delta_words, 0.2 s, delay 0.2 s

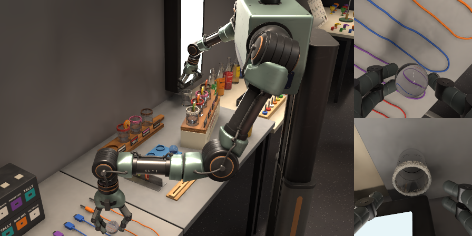R 54 854 1922, -19 97 18, -68 0 -73, 76, tips 0 -47 145, 12 46 147, -12 45 147. L -196 859 868, 0 100 -1, 100 0 -3, 36, tips 0 26 146, 12 -27 147, -12 -26 146. Base. Camera 970, 0 48 88, 100 0 0

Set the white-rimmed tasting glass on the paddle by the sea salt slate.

R right 3 down 38 away 1 open 1t500500500i500500500m500500500 L right 0 tipaway 0 close 15t500495499i500503499m500503500 B500500500
